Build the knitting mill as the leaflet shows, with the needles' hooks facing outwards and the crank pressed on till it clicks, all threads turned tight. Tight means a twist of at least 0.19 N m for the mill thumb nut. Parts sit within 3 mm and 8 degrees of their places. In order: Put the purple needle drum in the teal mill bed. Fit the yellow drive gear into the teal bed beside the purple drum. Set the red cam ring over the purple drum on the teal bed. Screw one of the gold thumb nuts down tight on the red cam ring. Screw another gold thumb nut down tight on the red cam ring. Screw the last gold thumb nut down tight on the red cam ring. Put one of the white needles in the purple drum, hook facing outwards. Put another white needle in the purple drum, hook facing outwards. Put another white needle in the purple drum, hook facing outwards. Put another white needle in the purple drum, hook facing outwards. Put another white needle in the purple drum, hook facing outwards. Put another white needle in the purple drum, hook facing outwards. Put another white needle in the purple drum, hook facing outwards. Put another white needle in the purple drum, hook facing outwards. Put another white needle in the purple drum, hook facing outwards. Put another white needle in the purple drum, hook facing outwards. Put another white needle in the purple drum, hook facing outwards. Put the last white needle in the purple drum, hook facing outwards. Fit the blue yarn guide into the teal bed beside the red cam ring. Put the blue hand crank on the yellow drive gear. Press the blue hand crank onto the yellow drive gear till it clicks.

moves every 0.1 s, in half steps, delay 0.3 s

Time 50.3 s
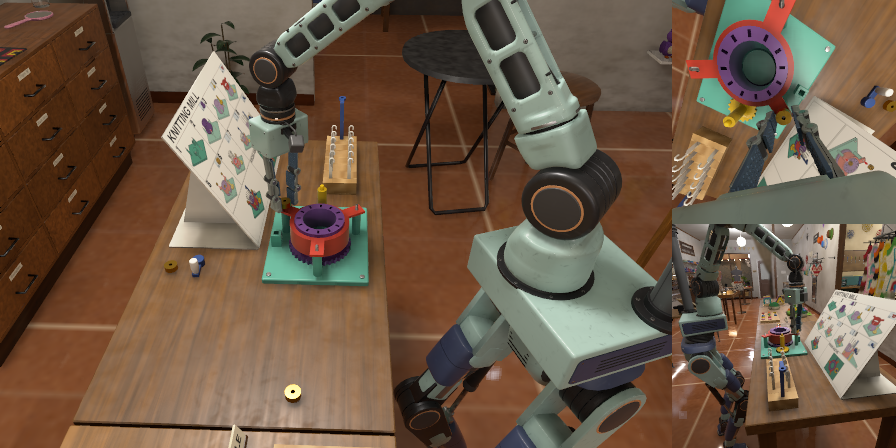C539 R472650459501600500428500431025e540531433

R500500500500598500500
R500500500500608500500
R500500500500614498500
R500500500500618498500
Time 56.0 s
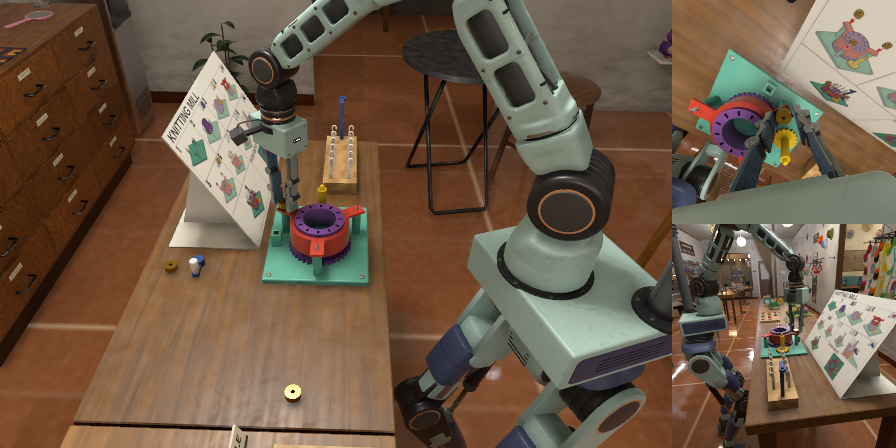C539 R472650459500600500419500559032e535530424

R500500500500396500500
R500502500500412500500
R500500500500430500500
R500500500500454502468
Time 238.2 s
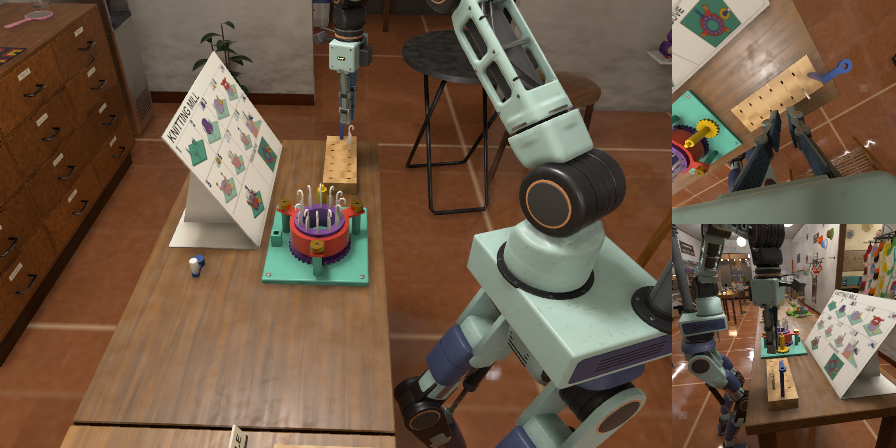C539 R506638531501600499529500596014e545544455

R503568514502488500500
R500558504
R500538500502500500486
R500518498
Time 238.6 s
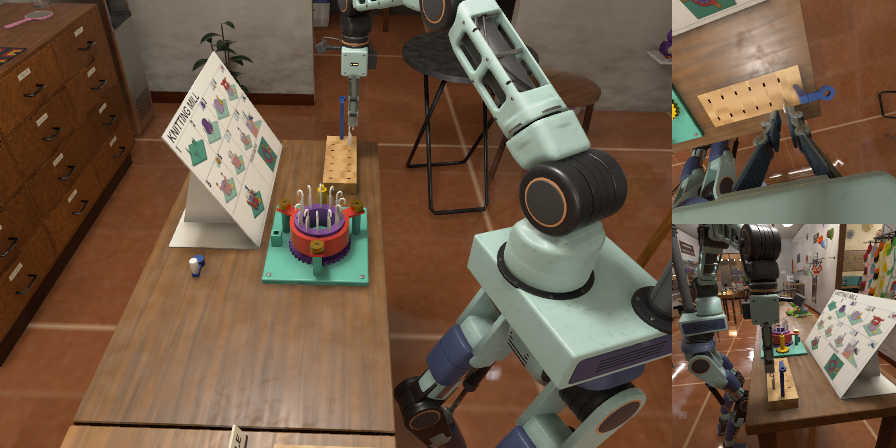C539 R509647541500600499503501600014e547555466

hold
R500500500
hold
hold
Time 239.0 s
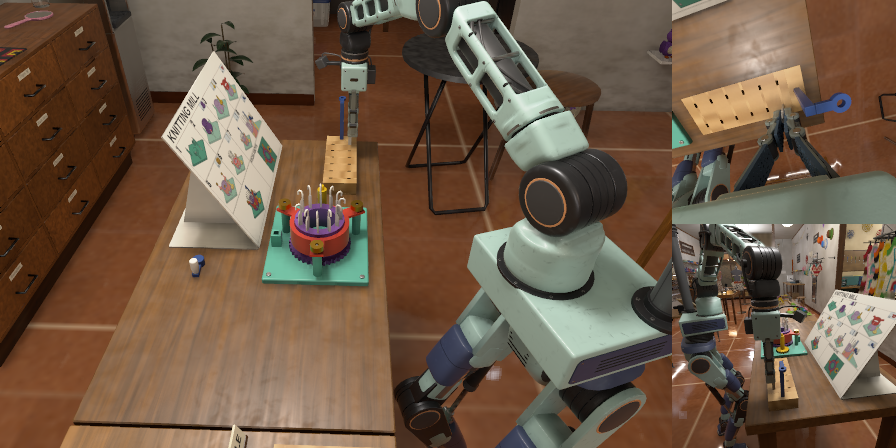C539 R509655542500600500502500600003e546558467

hold
hold
R500488500
R500470500
R500446498
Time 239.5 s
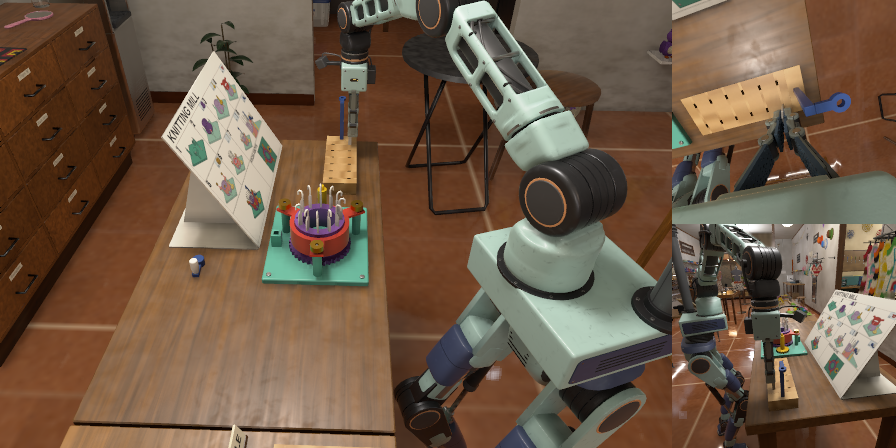C539 R509655542500600500503500600002e546558467

R498432496500504500500
R493434482500518500500
R488450467500532500500
R483466447498550500500
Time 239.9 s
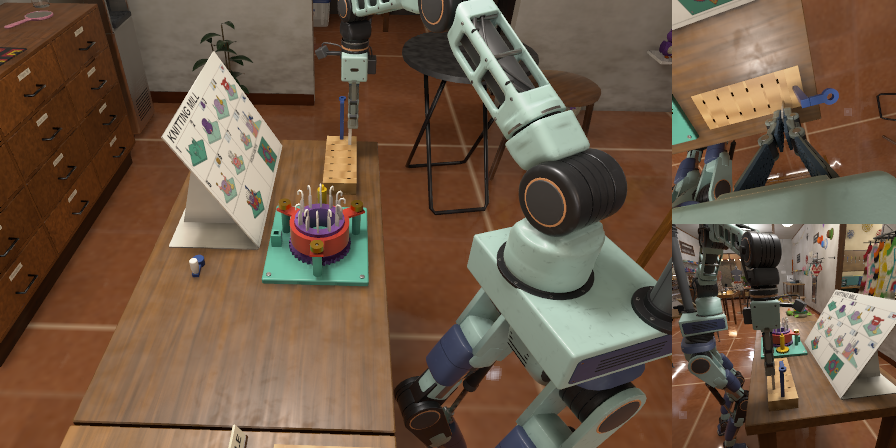C539 R509646541500600500503500600002e546556466

R476478431498566500500
R471480414500582500500
R466476400500598498500
R463474390498606498500
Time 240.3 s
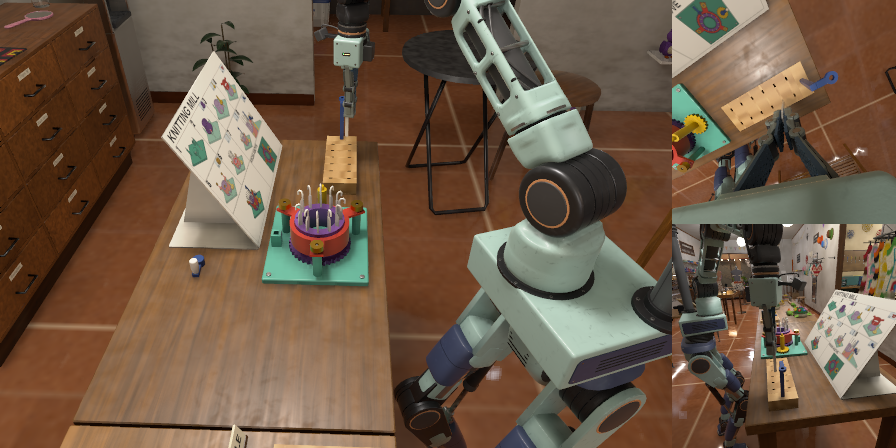C539 R506637533500600500532500595002e546547459

R461474386498610500500
R463474386498612500500
R463474386498612500500
R461474386498612500500
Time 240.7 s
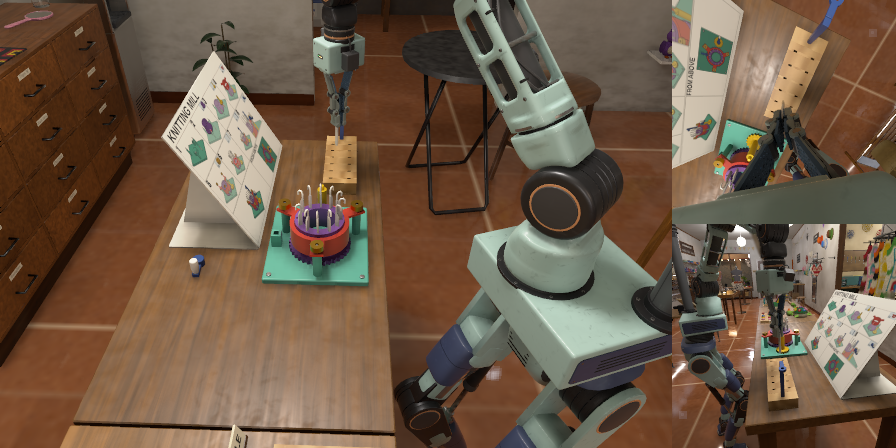C539 R499632511500600500587500549002e542535442

R461474388498610498500
R461474388498610498500e510476433
R464476394498606500500
R468478404498596500500
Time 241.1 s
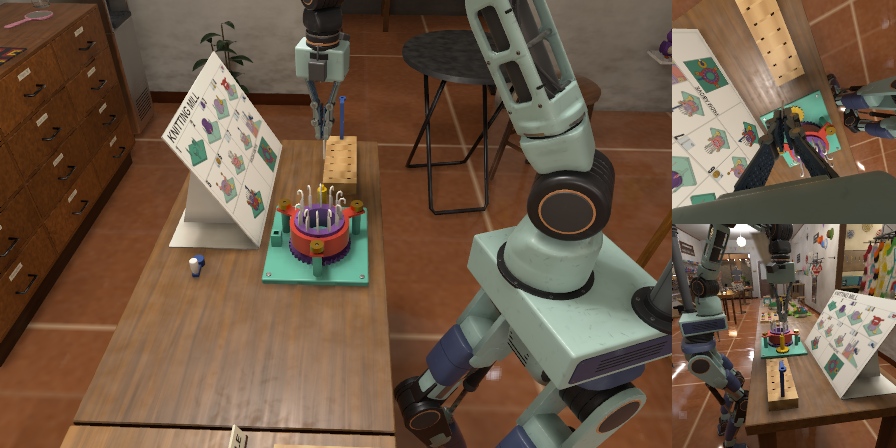C539 R491626486500600500595500469002e541527423

R473482415498584500500
R476486427500572500500
R478492435498564500500
R481506445498554500500
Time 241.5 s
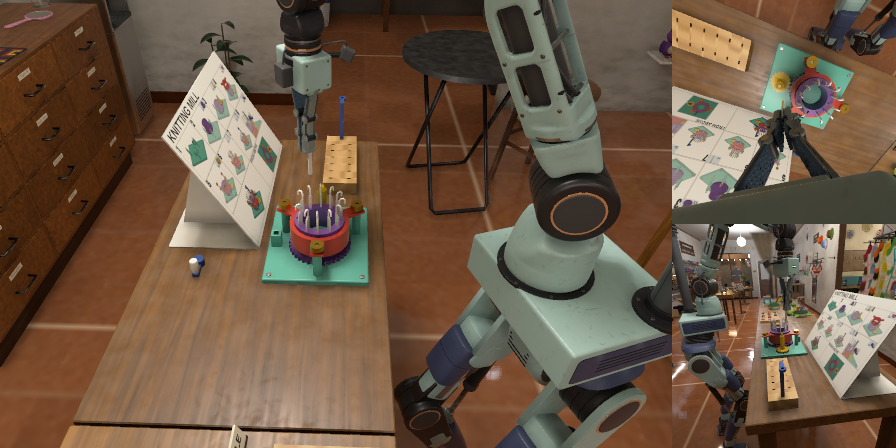C539 R484621464500600500549500413002e543522409

R485526457500544498500
R490548471500530498500
R495562486500514500500
R500558496
